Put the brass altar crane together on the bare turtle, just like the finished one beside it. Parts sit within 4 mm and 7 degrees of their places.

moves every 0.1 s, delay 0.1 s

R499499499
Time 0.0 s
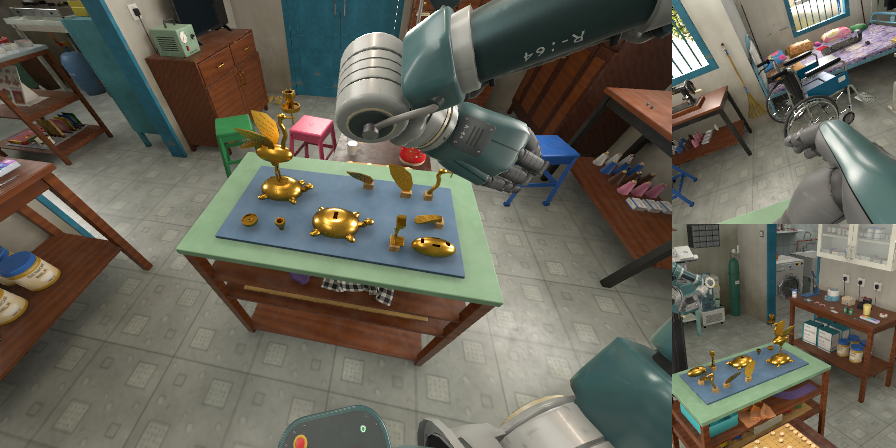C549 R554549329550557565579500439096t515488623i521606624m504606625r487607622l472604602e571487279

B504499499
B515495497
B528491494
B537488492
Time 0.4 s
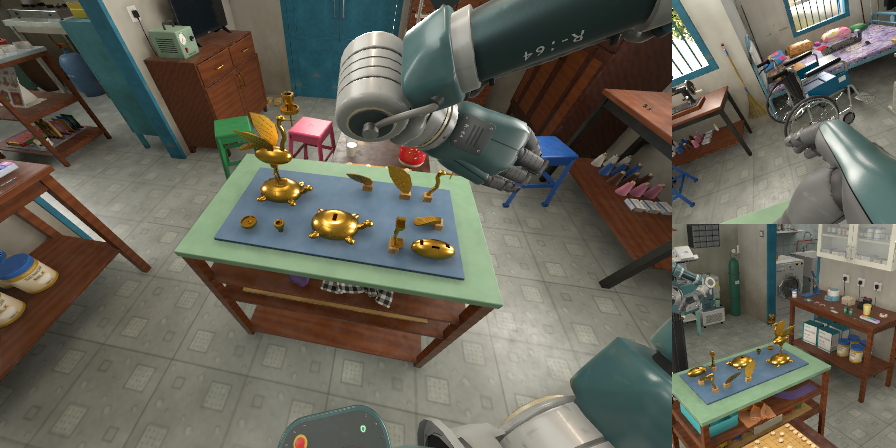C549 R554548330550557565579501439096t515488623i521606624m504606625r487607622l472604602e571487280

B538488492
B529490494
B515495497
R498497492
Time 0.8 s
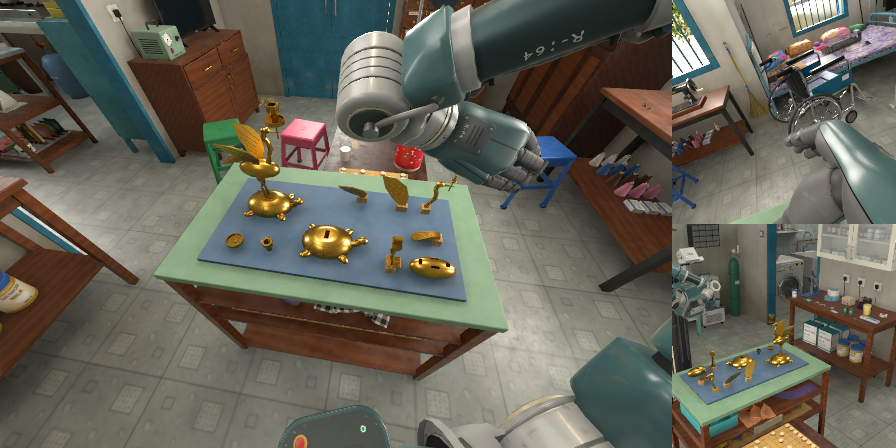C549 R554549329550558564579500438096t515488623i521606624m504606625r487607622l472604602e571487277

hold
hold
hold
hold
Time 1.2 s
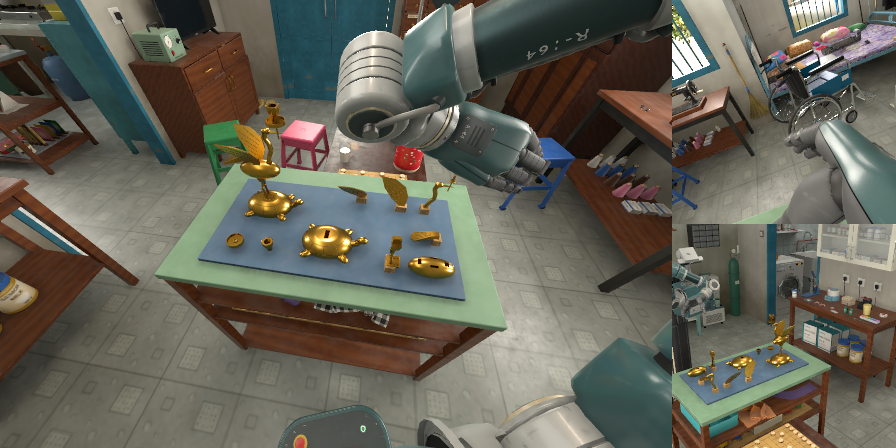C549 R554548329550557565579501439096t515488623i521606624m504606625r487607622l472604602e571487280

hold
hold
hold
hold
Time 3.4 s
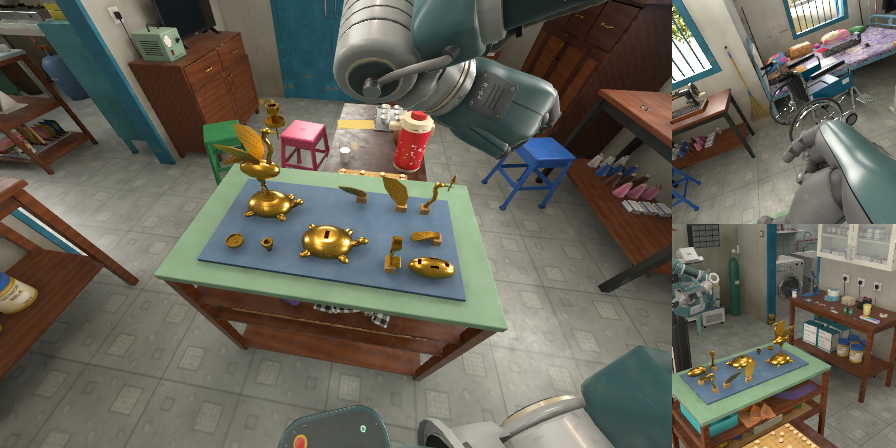C549 R554539329550558565579500439039t515509624i515582625m506544574r490540566l478539559e570483272

Rt500511500i500495500
Rt500503500i500495500
Rt500501500i500497500
R498499497t500499500i500499500
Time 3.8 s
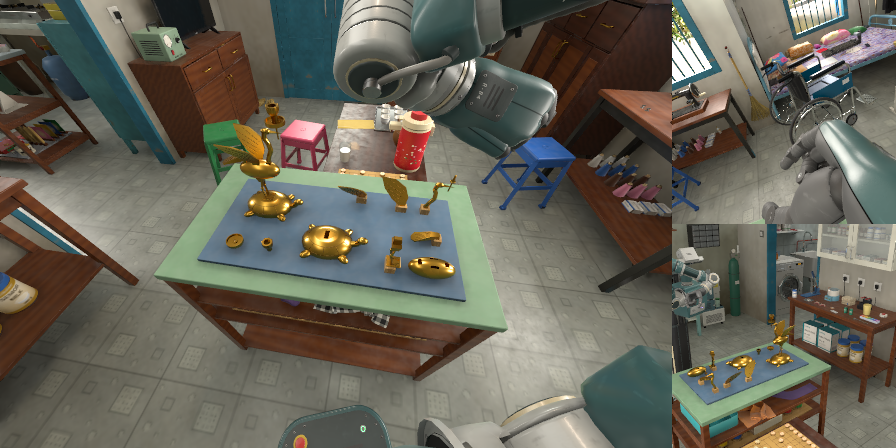C549 R554539329550558565579500439024t515520624i515574625m506544574r490540566l478539559e570483272

Rt500511498i501489498m500500498r500500498l501500499
Rt500501500i500498500m499500500r500500499l501500500
Rt501510498i501490498m500500499r500500498l501500499
Rt500497501i499505501m500500501r500500501l500500501
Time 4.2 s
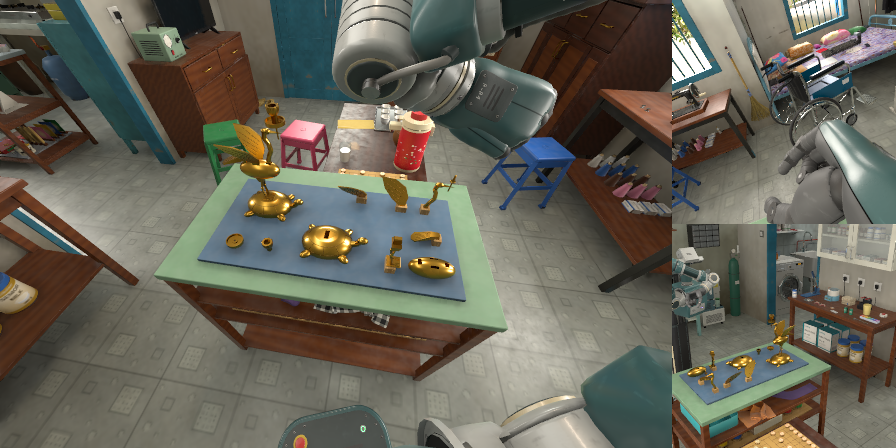C549 R553539329550558565579500439016t515525624i516567625m506543573r490540565l479539559e570483272

hold
R498500499i499506501
R497500500500499501500
R494500501500497502500
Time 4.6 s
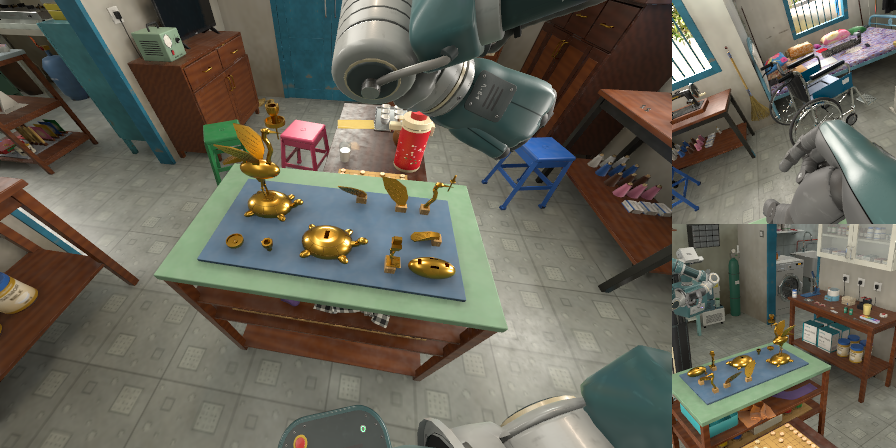C549 R553539329550558565579500439020t515523624i515571625m506543574r490540566l479539560e570483272

R492500503499496503500
R489500505499494503500e505505505
R486501507499492505500e508508508
R483501508499490506500e509508508
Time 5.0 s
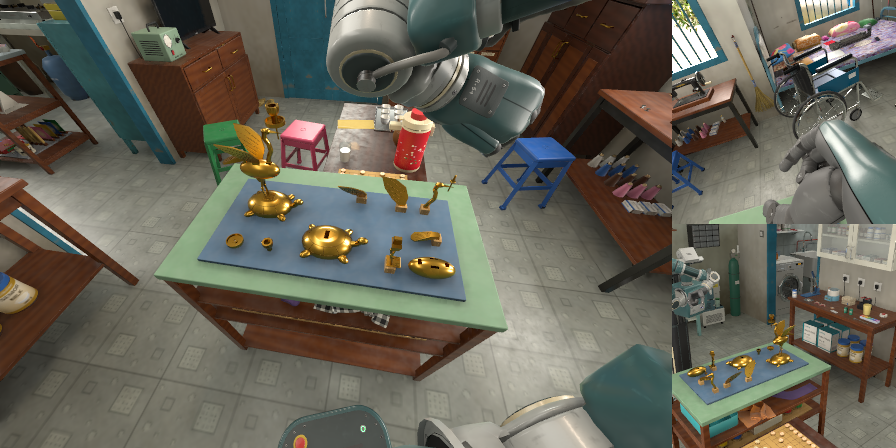C549 R550539331543560567583503445020t515523624i515571625m506543574r490540566l479539560e570483273

R480500509498489507500e509509508
R477499510498487508500e510511509
R474498510498485510500e513513510
R473498510498484511500e515514512
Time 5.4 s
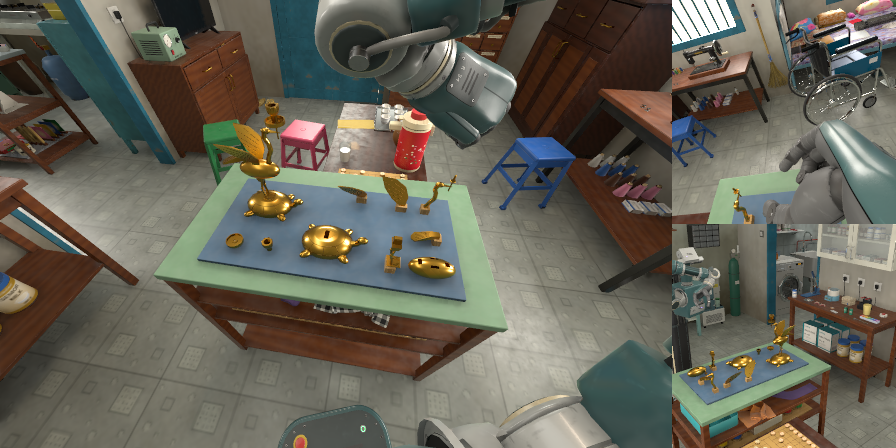C549 R540539336524566571590512459020t515523624i515571625m506543574r490540566l479539560e574487276

R472497509497483512500e516517513
R470498508496482514500e517520513
R470500506495481516500e519524514
R471502503493479518500e522529515
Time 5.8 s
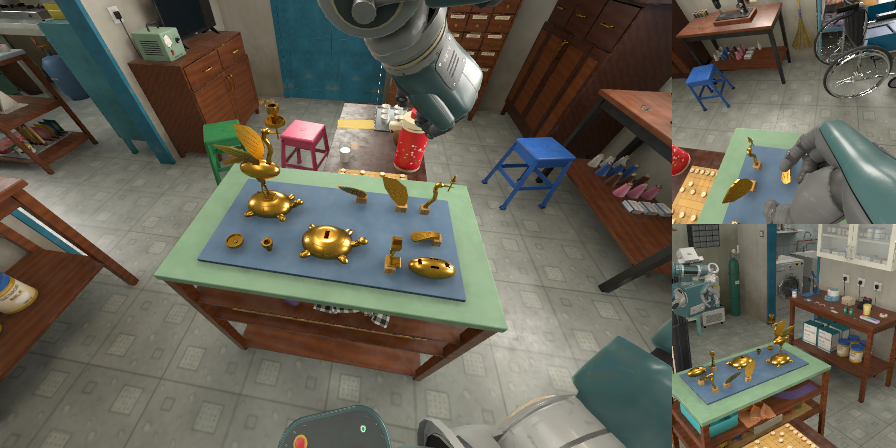C549 R527539340493571570594528481020t515522624i515571625m506543574r490540566l479539560e580494281

R472505500490478520500e525535515
R474508496487477523500e527540514
R476509493486477525500e528544512
R481506490487478527500e529547508
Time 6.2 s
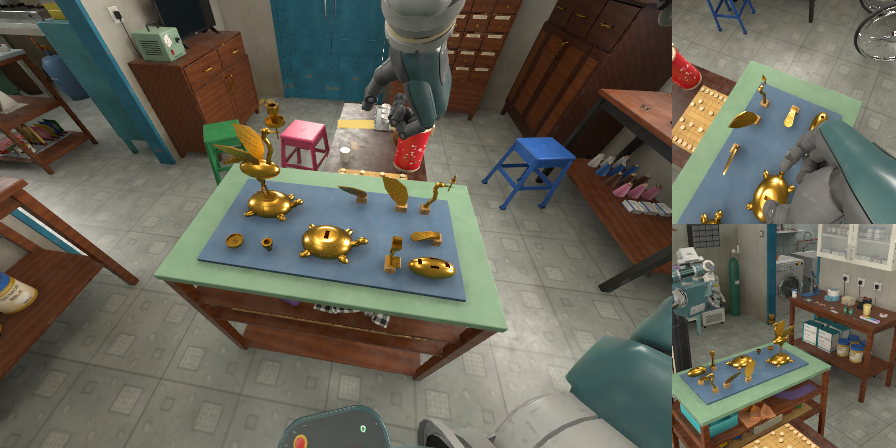C549 R516541340457572553586551501020t515522624i515571625m506543574r490540566l479539560e589507288

R486502488488479528500e530549502
R492497488490481529500e529549496
R499491489492483530500e529548489
R507483491496486531500e529546482
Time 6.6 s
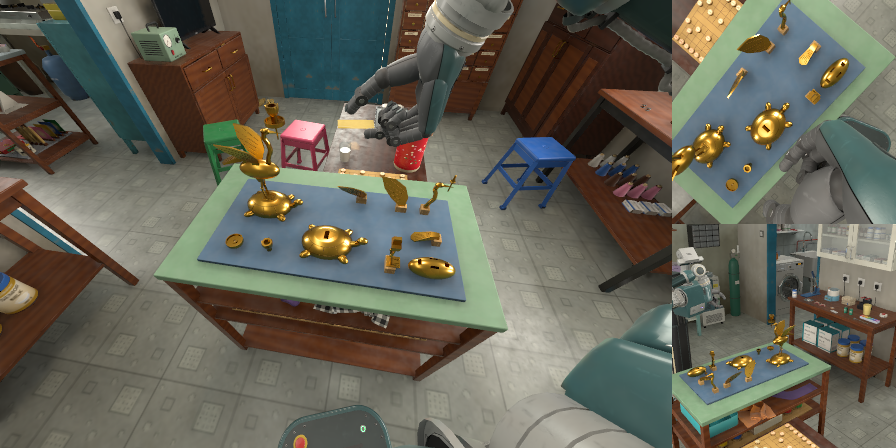C549 R509540334416549521552584512020t515522624i515571625m506543574r490540566l479539560e600526289

R516477493500489531500e528543475
R523473495503492530500e526539470
R530469496506495529500e524532464
R536466497509499527500e523524458
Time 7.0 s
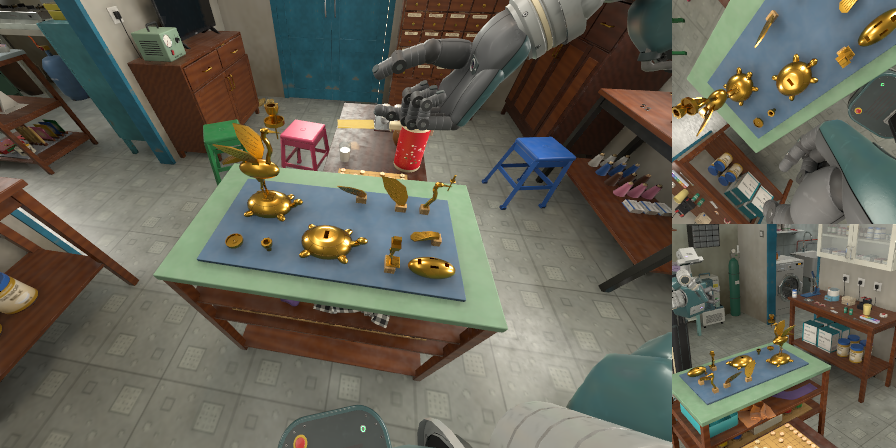C549 R516529331401508508509598518020t515522624i515571625m506543574r490540566l479539560e611544280

R540464496512502524500e521517455
R542462494514505521500e518509453
R543460492516507518500e513504452
R541459490517509514500
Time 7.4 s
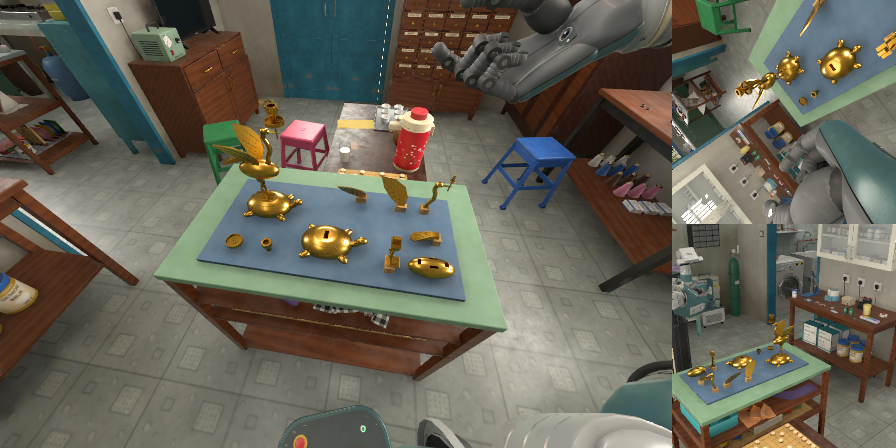C549 R531514330403477509481592533020t515522624i515571625m506543574r490540566l479539560e619551262

R535460489516509511500
R528461489515509509500
R520463490513509507500
R512465491511509505500e498460451
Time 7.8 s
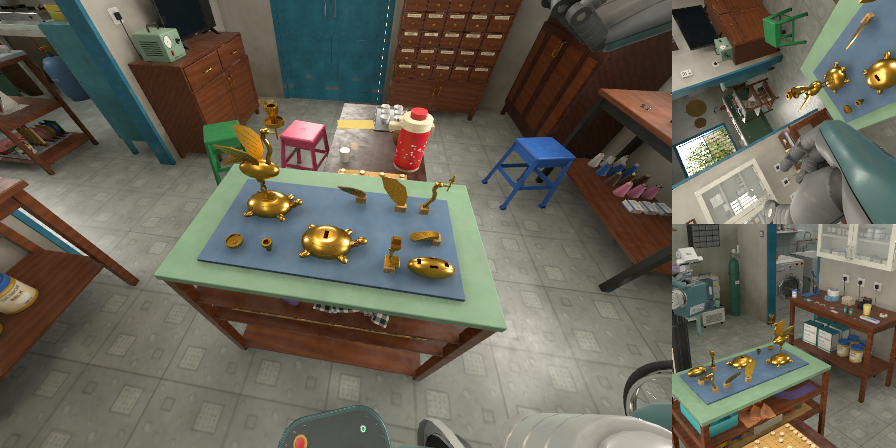C549 R548495326411457514473576559020t515522624i515571625m506543574r490540566l479539560e622552248

R504468493509508504500e492436439
R495466496508508503500e486423441
R484460499508508501500e481422455
R475463505506507500500e478429472
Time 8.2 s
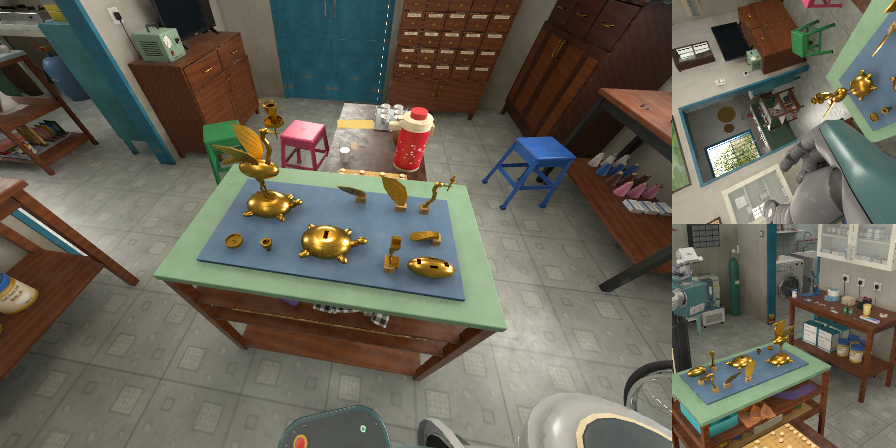C549 R552484324415450517474568569020t515522624i515571625m506543574r490540566l479539560e621541234

R474473510504506500500e480448487
R479483512502505501500e484464495
R480488512501504501500e485470499
R477490512500504499500e483470502
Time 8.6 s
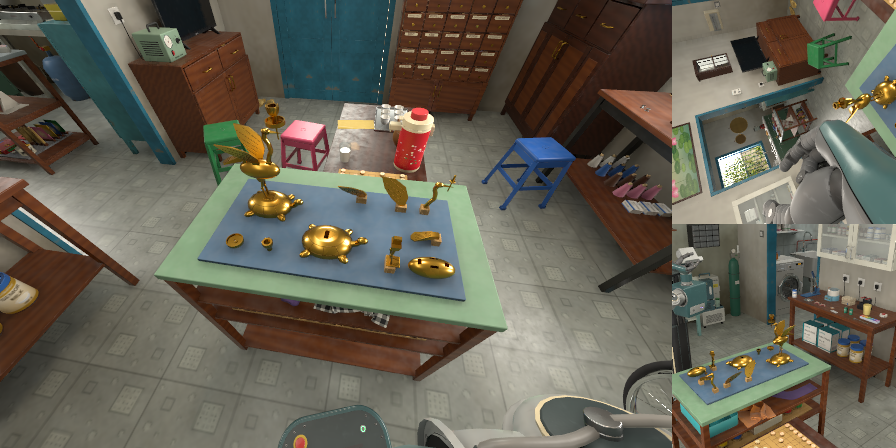C549 R543474328417449522480564574020t515522624i515571625m506543574r490540566l479539560e613517226

R474493512500503498500e483472504
R473495512500503499500e484475506
R474498512500502499500e485478507
R476500512499502498500e485480508
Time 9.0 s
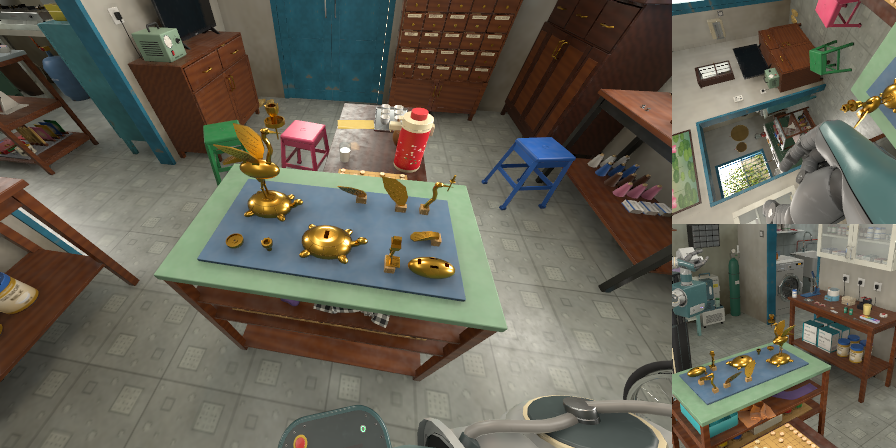C549 R532471334417451525485564575020t515522624i515571625m506543574r490540566l479539560e605504228

R478502511499502498500e487483508
R480502509499502498500e488486507
R482503507e490488507
R485502506499501499500
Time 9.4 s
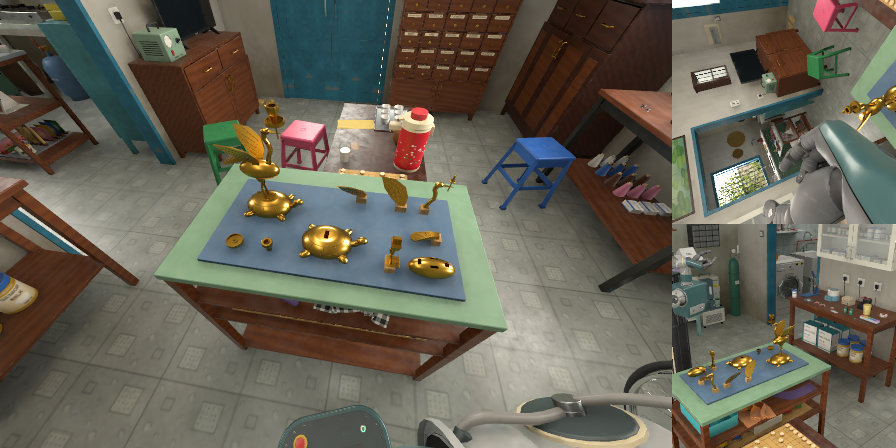C549 R523472339416453528488566574020t515522624i515571625m506543574r490540566l479539560e599496231

R488503505
R492502502499500499500
R495501500
hold
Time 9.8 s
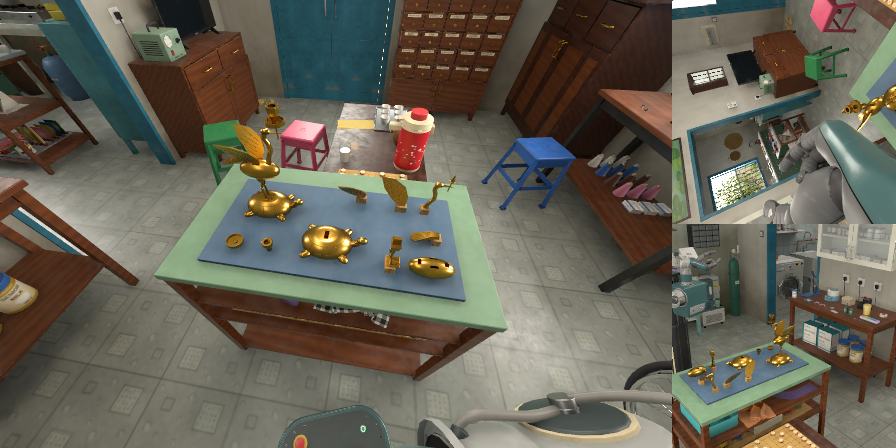C549 R519473341416455529489567574020t515522624i515571625m506543574r490540566l479539560e596493234

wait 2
R499500499
R501501500499500502500
R504503501496500506500
R508506502493499510500
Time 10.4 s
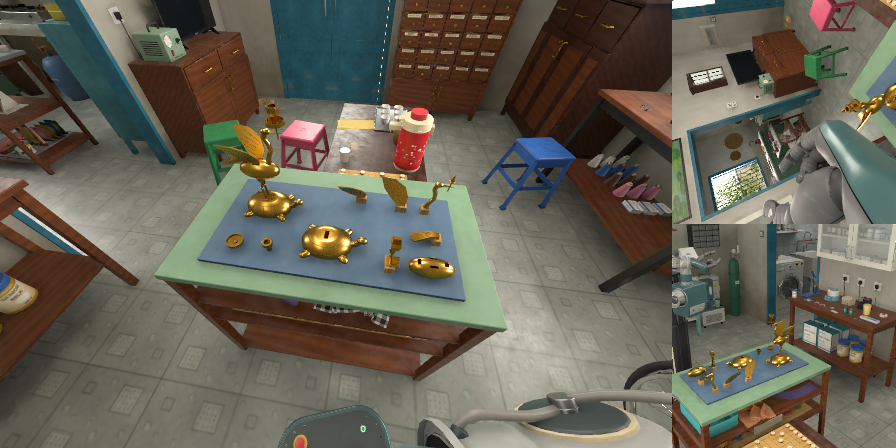C549 R520474341417453530488568573020t515522624i515571625m506543574r490540566l479539560e596493234

R511509503491498514500e513514503
R513512504488498517500e516517505
R515516505485497521500e519522507
R516520505482496525500
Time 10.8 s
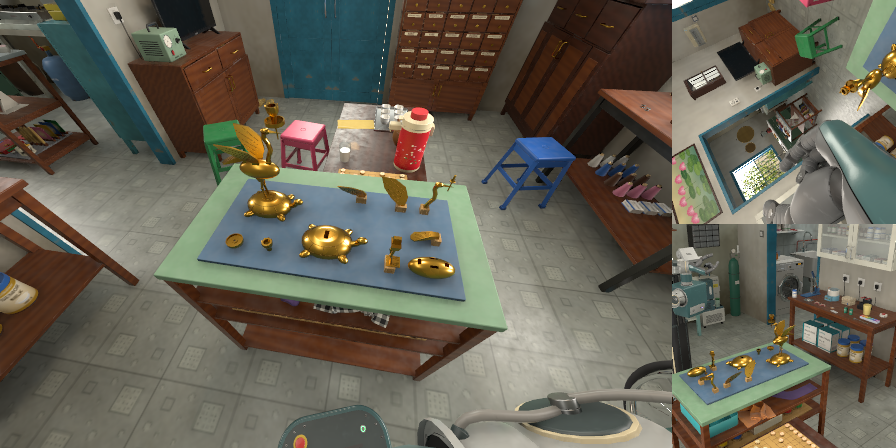C549 R526478343428441536471573561020t515522624i515571625m506543574r490540566l479539560e601498236

R515526507479495528500
R513530508476494530500
R510535508474492532500e521538514
R505539507471491533500e519541515
